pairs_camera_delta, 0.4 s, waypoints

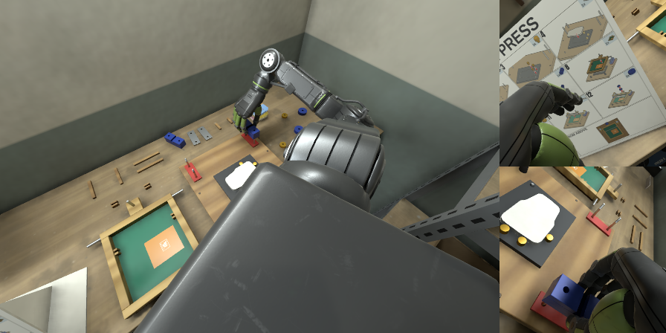R 1 -144 681, 2 55 84, -78 53 -33, 26, tips 15 27 124, 20 68 125, 4 68 125, -12 67 122, -28 65 110. L -454 393 240, 1 54 84, 54 71 -46, 96, tips 15 12 123, 21 -106 124, 4 -106 125, -13 -107 122, -28 -104 102. Base. Head -57 57. Camera 1383, 0 -54 -84

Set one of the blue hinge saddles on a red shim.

R: position x=+0 y=+5 z=+8 grip=-15 thumb thumb_x=+0 thumb_y=+12 thumb_z=-3 index index_x=+1 index_y=-7 index_z=-2 middle middle_x=+0 middle_y=-2 middle_z=-1 ring ring_x=+0 ring_y=-1 ring_z=-1 little little_x=+0 little_y=+0 little_z=+0 | L: position x=+0 y=+0 z=+0 rotation rx=+0.0 ry=-0.1 rz=+0.0 | base forward=+0 left=+0 turn_left=+0.0 | head pan=+0.0 tilt=-0.1
